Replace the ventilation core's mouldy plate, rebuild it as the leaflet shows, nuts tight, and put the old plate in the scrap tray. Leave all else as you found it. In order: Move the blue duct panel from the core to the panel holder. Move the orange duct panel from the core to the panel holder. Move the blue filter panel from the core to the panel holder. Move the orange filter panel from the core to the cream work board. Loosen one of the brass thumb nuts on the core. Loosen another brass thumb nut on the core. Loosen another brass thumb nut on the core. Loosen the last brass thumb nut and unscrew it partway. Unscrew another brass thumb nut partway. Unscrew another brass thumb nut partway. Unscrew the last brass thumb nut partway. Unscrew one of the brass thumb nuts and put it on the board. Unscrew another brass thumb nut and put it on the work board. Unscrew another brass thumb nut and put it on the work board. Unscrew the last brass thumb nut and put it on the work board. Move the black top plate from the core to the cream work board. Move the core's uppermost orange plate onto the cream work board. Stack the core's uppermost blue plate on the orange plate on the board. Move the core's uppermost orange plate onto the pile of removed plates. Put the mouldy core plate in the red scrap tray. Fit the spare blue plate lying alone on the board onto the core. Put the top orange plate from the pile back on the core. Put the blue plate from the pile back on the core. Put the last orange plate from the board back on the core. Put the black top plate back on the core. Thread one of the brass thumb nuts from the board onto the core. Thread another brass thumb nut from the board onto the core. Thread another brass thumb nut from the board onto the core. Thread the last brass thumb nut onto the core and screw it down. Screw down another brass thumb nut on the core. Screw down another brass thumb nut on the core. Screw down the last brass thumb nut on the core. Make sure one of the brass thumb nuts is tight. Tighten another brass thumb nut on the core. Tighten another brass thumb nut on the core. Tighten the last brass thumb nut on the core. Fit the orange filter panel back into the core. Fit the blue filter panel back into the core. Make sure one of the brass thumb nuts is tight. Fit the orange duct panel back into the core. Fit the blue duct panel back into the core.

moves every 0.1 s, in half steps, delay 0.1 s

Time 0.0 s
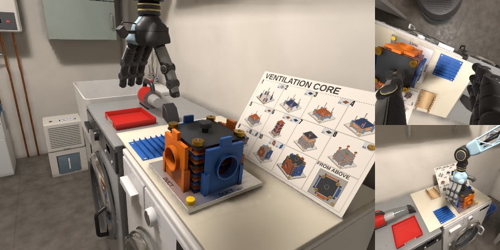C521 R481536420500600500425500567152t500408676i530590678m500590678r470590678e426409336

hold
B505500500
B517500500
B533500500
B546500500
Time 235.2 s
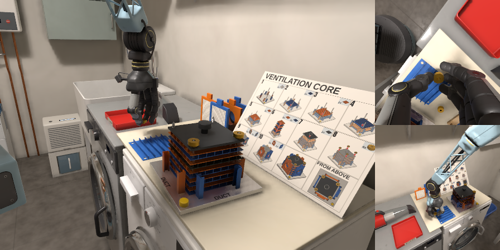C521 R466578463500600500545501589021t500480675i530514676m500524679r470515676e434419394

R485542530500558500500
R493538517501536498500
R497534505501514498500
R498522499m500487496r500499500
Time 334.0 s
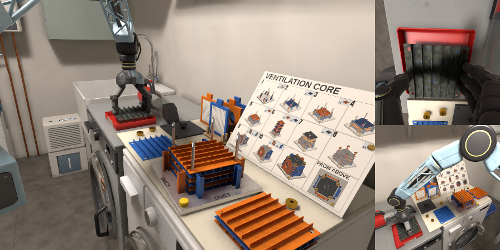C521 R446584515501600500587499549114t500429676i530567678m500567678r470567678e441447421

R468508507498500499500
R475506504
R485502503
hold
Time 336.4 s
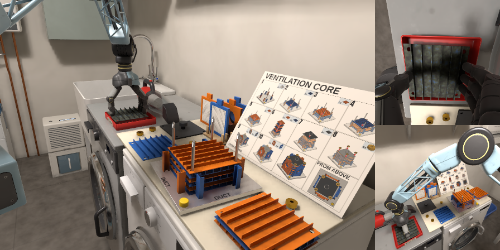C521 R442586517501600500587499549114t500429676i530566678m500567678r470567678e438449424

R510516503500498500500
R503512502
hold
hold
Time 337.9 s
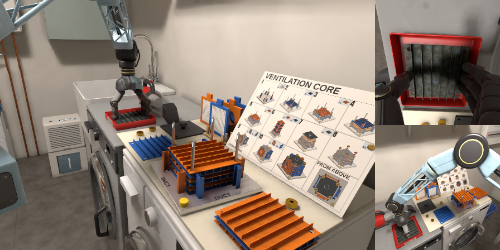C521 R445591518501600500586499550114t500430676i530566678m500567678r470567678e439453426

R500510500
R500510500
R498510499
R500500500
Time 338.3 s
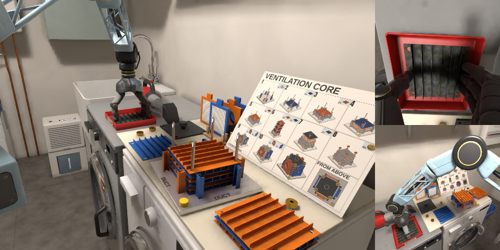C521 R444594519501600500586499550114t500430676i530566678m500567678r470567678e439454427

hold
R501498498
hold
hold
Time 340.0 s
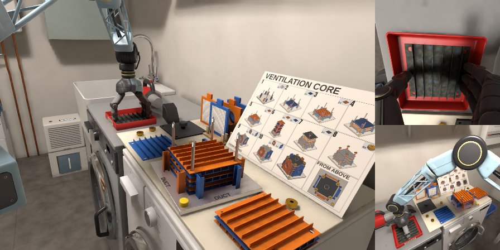C521 R445594518501600500586499550122t500425676i530570678m500571678r470570678e439454427

R498464499
R500446500
R501440498t500501500r500501500
R504450493
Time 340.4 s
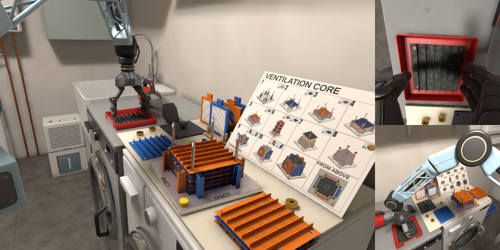C521 R444585518502600500586499550123t500425676i530572678m500571678r470570678e439450424

R508462482
R518474464t500501500
R528480444
R537486424
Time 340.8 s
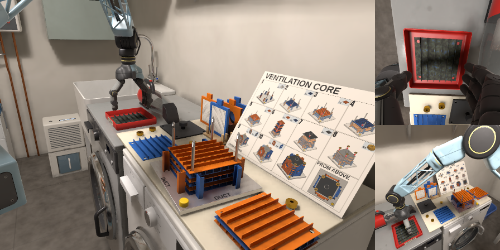C521 R447578513502600500586499550122t500426676i530572678m500571678r470571679e439444419

R542490411
R547494403e526454439
R548496401500502500500e527458437
R549500399
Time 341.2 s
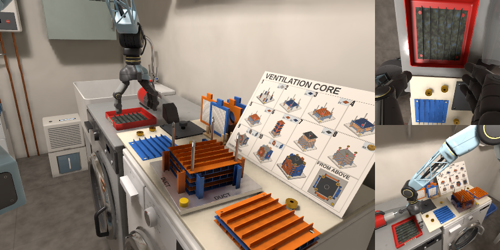C521 R456576494502600500587498550122t500426676i530572678m500571678r470571679e443434407

R547500398
R549502399
R549504399
R547506403499502502500
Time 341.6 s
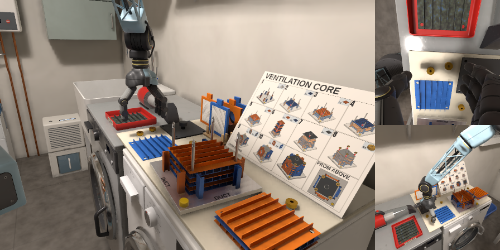C521 R467577472502600501587498549122t500426676i530572678m500571678r470571679e447425394

R545506406
R543506414
R537510424
R531512439
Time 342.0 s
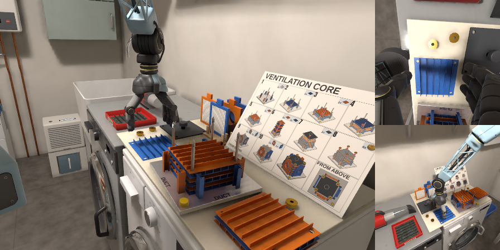C521 R477578453501600501587499549122t500426676i530572678m500571678r470571679e451420383

R525516450
R516520468e517504491
R506526485e516510505
R502520497e510508510
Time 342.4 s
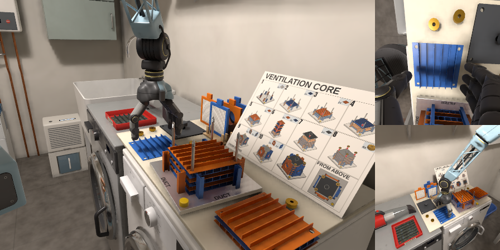C521 R481582444501600501587499549122t500426676i530572678m500571678r470571679e454419379

R500510500e503504506
Re499500502
hold
hold
R497512505
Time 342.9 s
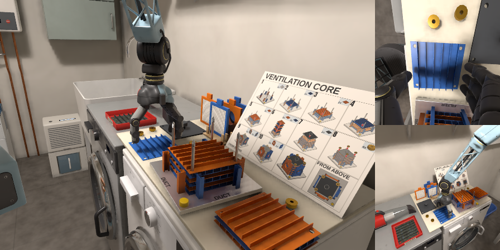C521 R481584444501600500587499549122t500426676i530572678m500571678r470571679e455421380

R497530510500502500500
R498540511
R500536504
R500520500
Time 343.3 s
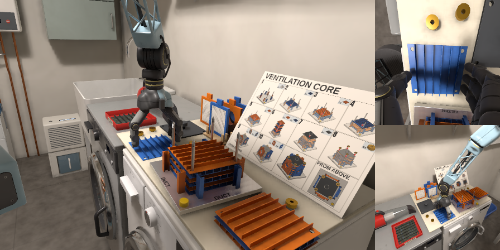C521 R481589445501600500588499548122t500426676i530572678m500571678r470571679e457424384

R500508500
R500502500501500498500
hold
Rt500501500m500499500
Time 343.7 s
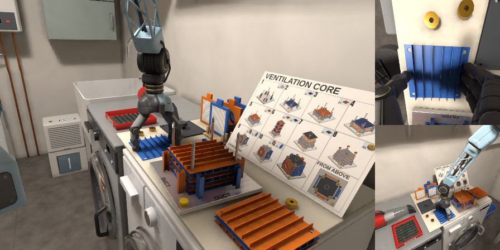C521 R481592445501600500588499548122t500426676i530572678m500571678r470571679e457425386

Rt500504500i500497500m500496500r500497500
Rt500508500i500493500m500493500r500494500
Rt500511500i500490500m500490500r500490500
Rt500506501i500501500m500499500r500501500
Ri500499500m500497500r500498500
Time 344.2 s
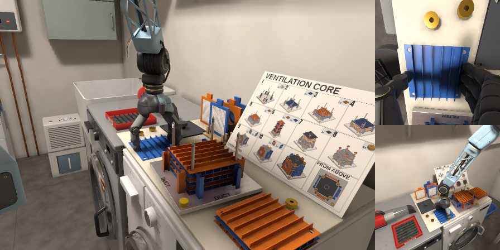C521 R481592445501600500588499548115t500429675i530567678m500567678r470567678e457425386

Rt500512502i500496501m500494501r500495501
Rt500516502i500493501m500491501r500492501
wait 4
R500500500
R500486500
R500466500
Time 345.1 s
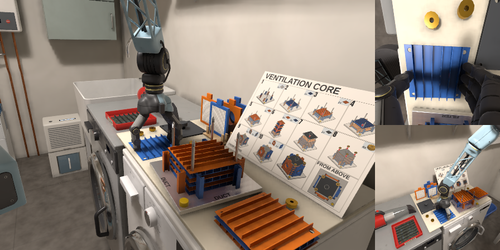C521 R481592445501600500588499548114t500430676i530568678m500568678r470568678e457425386

R502444497
R505432491
R513424482500502500500
R521418471e480460435
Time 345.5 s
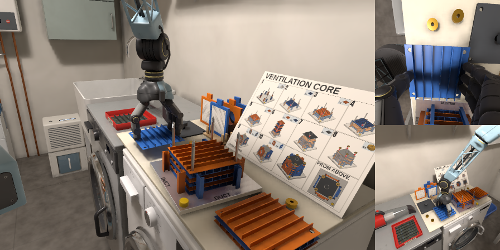C521 R481579444502600501588498548114t500431677i530568679m500568678r470568678e453419380

R529412461499504502500
R535408456
R537408452499504502500
R539412449500504500500
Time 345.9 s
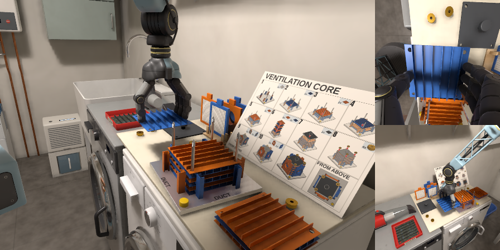C521 R488560436501600501589498546114t500431677i530568679m500568678r470568678e448411365

R547428439500504500500
R554446430499504502500
R562466420497504501500
R567480416497504501500
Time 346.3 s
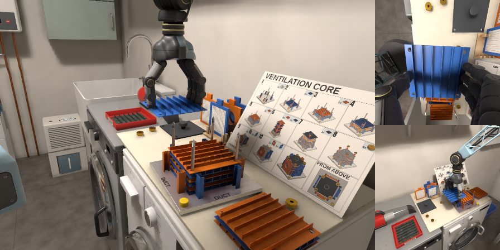C521 R499546422501600501590498543114t500431677i530568679m500568678r470568678e441404353

R563488419
R559492426500504500500
R549498436
R542504443498502499500
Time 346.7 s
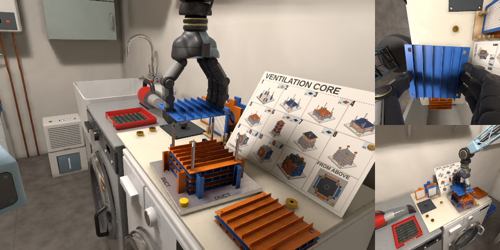C521 R512544405501600501591499541114t500431677i530568679m500568678r470568678e441403346

R534512457498502499500
R523520472
R512526484
R504528493e522508499
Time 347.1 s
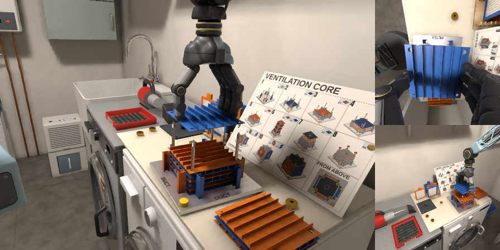C521 R518547397501600501592499540114t500430677i530568679m500568678r470568678e444404344

R501522498
hold
hold
hold
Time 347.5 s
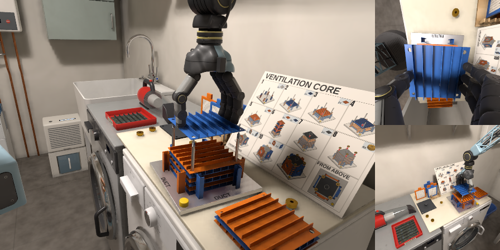C521 R518551397501600500592499540114t500430677i530568679m500568678r470568678e447405344

hold
R500502500
R502504501499502502500
R502508501
R502510501
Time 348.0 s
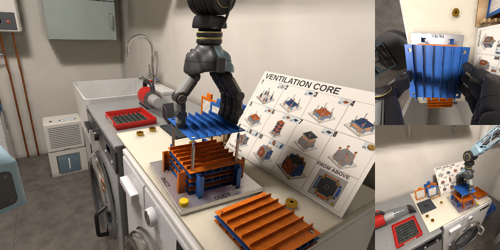C521 R518551397501600500592499539114t500430677i530568679m500568678r470568678e448406345

R500510500
R498510499
R500510500
R500510500
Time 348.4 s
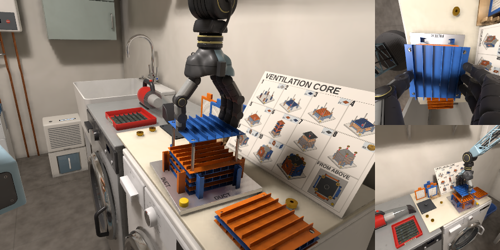C521 R519553397501600500592500539114t500430677i530568679m500568678r470568678e450406345

R500506500
hold
hold
R500522500
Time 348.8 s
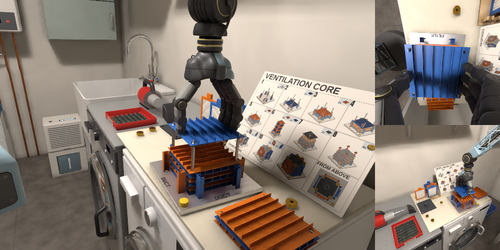C521 R519555397501600500592500539114t500430677i530568679m500568678r470568678e450407346

R500544500
R500556500
R500554500
R500546500
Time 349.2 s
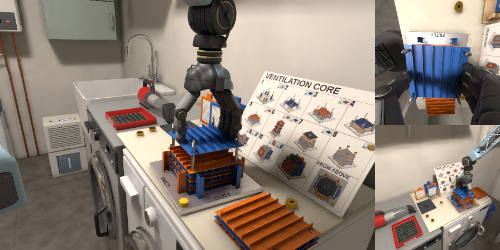C521 R519563397500600500592500539114t500430677i530568679m500568678r470568678e455409348

R500536500
R498518499
R498504499
hold
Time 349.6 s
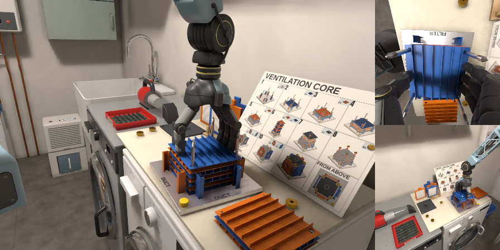C521 R519570397500600500592500539114t500430677i530568679m500568678r470568678e460412350

hold
Rt500513501i500494501m500492501r500493501
Rt500506500i500498500m500496500r500497500
Rt500499500i500502500m500501501r500502500
Rt500496499i500504499m500503500r500503499
Rt500495499m500504500r500504499
Rt500495499m500502500r500502500
Ri500501500m500501500
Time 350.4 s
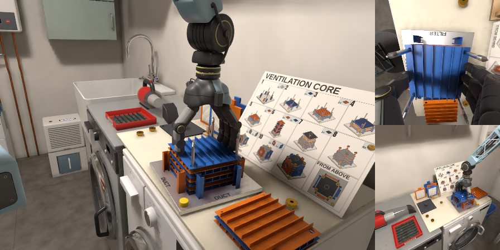C521 R518570397500600500592500539119t500428676i530571678m500570678r470571678e460412350

Rt500497500
R500490500t500499500
R500470500t500501500
R500448500
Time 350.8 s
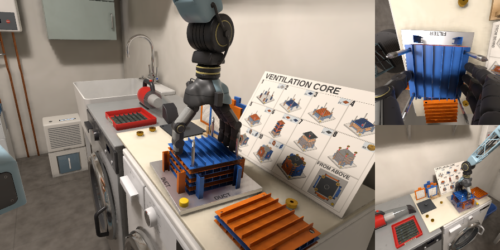C521 R518570397500600500592500539124t500425676i530572678m500572678r470572678e459412350

R500432500
R500430500
R499436502
R503448495500494500500
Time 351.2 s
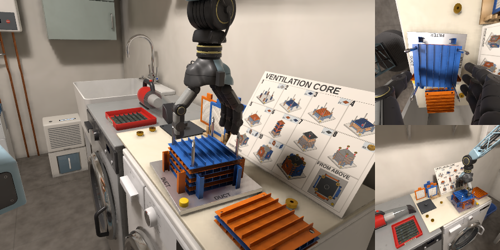C521 R519557397501600500592499539122t500426676i530572678m500572678r470571678e451407346

R509462484498482499500
R518474469499472502500
R527482453499462502500
R537488436500452500500
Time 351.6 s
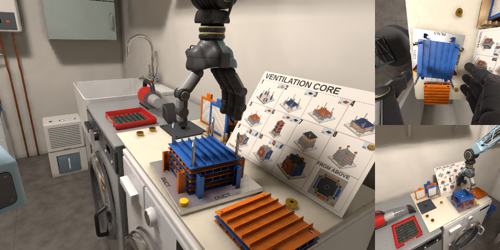C521 R520548394501600500587499550122t500426676i530572678m500572678r470571678e446405343

R543496421500442500500e514502455
R547502414500436500500
R550508409500434500500
R550518413500434500500
